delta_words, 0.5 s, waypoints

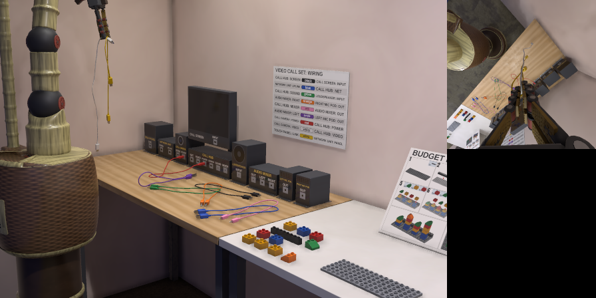R -530 32 2509, 20 98 -1, 10 -1 99, 3. Base. Camera 1451, 0 21 98, 100 0 0

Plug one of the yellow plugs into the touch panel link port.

R left 6 down 20 cw 2 close 3 B500500500
